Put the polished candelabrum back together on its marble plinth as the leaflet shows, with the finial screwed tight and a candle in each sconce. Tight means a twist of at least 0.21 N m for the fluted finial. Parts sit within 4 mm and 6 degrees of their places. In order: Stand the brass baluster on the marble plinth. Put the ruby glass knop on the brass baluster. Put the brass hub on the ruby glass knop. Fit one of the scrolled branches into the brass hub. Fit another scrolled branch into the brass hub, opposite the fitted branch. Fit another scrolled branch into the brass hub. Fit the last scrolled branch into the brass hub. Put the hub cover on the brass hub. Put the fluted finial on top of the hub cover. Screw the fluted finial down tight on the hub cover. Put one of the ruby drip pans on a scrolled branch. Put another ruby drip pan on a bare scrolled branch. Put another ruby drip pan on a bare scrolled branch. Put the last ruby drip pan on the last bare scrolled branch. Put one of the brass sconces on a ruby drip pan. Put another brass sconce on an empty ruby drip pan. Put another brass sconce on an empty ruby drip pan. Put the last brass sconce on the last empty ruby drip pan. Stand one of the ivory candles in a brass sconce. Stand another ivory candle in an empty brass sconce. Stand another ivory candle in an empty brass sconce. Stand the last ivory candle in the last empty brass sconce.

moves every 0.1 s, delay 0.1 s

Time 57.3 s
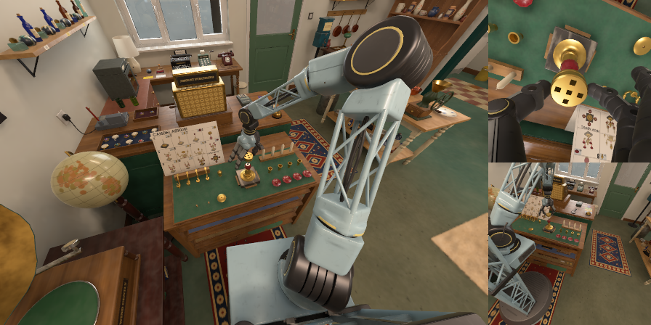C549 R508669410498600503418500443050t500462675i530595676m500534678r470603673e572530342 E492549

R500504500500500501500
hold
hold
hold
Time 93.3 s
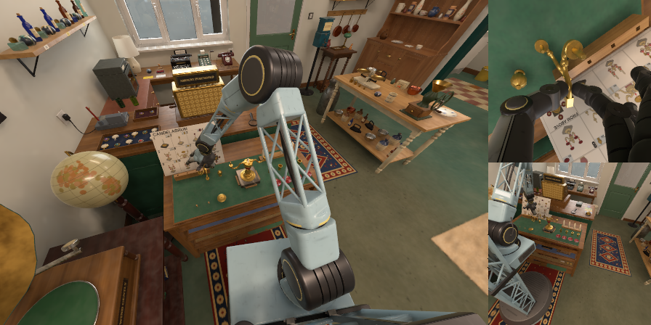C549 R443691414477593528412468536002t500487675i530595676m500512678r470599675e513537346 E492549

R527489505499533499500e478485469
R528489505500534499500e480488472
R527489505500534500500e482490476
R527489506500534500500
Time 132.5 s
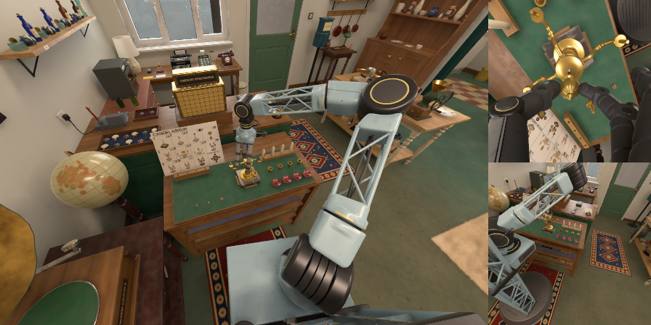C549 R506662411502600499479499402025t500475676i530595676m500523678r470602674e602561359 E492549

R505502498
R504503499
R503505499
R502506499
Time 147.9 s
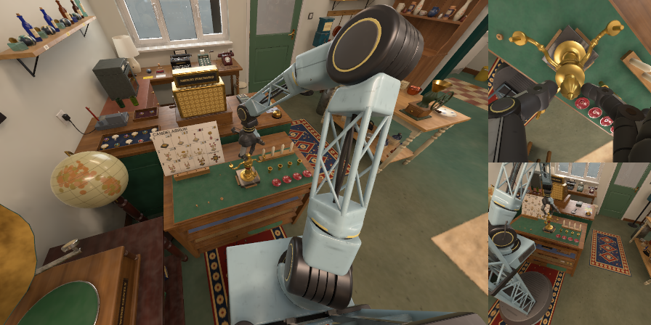C549 R508666410501600500538500592035t500470676i530625657m500528677r470622660e564526339 E492549

R500501500500451500500r500503497e523509507
R500501500500450500500
R501502500499450500500
R500501500499451500500e524513508
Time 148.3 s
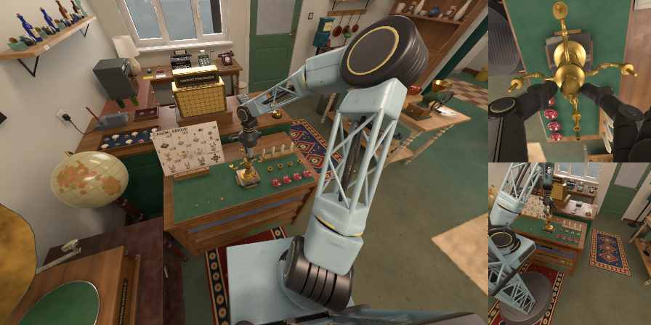C549 R508667410501600500465500594035t500470676i530625657m500528677r470625657e573531343 E492549

R500501500500451500500
R501501500500451500500e525515508
R500502500500452500500
R500502500500453500500e524518509
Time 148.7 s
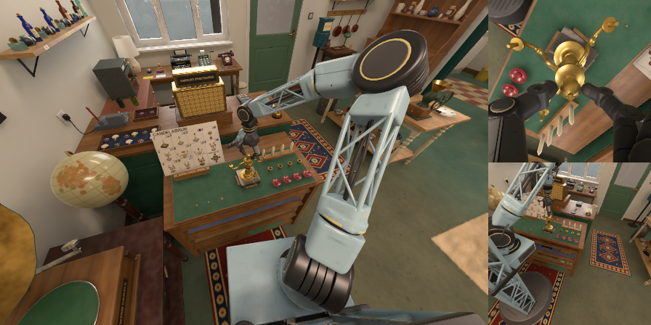C549 R508666410500600501412500547035t500470676i530625657m500528677r470625657e583538347 E492549

R500502500500453500500
R501501500500453500500
R500501500500453500500e522520509
R500501500500454500500
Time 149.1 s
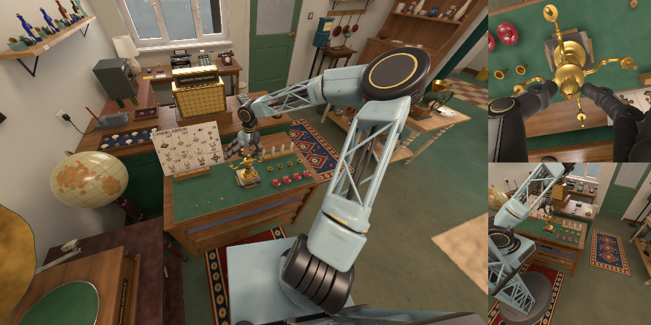C549 R508666410500600501402500478035t500470676i530625657m500528677r470625657e593546351 E492549

R500502500500455500500e519522510
R500502500500455500500
R500502500500455500500e516522509
R500501500500456500500
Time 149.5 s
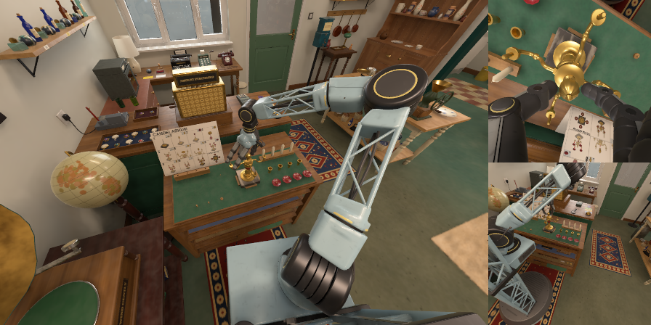C549 R508667410499600500438500422035t500470676i530625657m500528677r470625657e601556356 E492549

R500501500500457500500e513521508
R500501500500468499500
R500502500500485500500
hold
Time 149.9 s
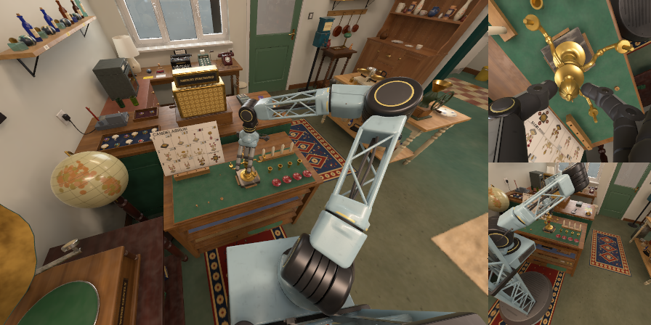C549 R508667410499600500479500402035t500470676i530625657m500528677r470625657e605563358 E492549

hold
Rm500501500
Rt500503500m500497500
Rt500504500
Rt500504500m500496500
Rt500504500m500496500
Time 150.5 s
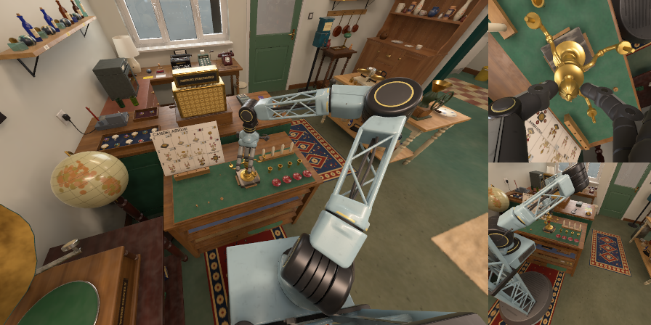C549 R508667410499600500479500402030t500472676i530625657m500525677r470625657e605563358 E492549

Rt500499500
Rt500506498i500498502m500492497r500498502
Rt500515495i500494505m500480492r500493506
Rt500523491i500493506m500469486r500493506
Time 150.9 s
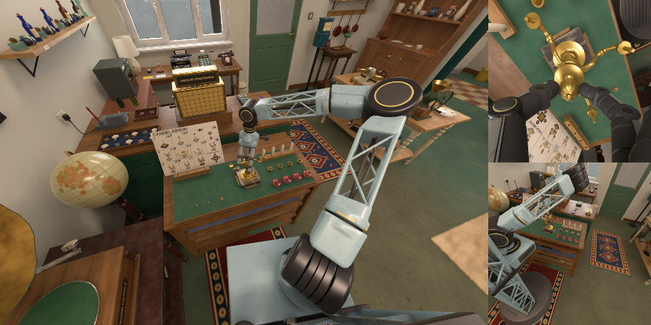C549 R508667410499600500478500402025t500474675i530623659m500522677r470623659e605563358 E492549

R500500500500511500500i500492506r500492506
R500500500500529500500t500522491i500492506m500469486r500492506e491484494
R500500499500541499500i500492506r500492506
R500500500500545500500i500492505r500492505e485477490
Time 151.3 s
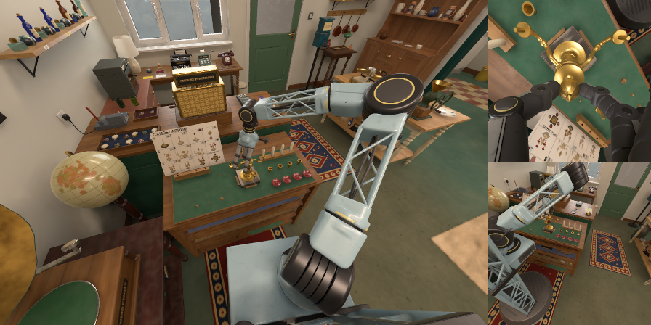C549 R508667410500600500445500416023t500475675i530613667m500521677r470613666e602557356 E492549

R500500500500545500500i500492505r500492505
R500500500500545500500i500492505r500492505e483477489
R500500500500546500500i500492505r500492505
R500500500500546500500i500493504r500492504e481477488
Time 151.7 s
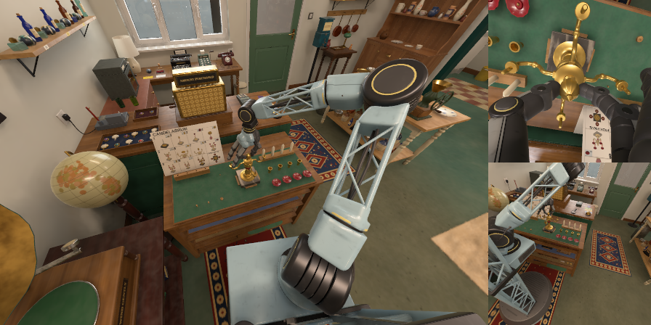C549 R508667410500600500405500469023t500475675i530603673m500521677r470603673e595548352 E492549

R500500499500546500500
R500500500500547500500e479478488
R500500500500548499500i500498500r500497501
R500500500500548499500e478480488
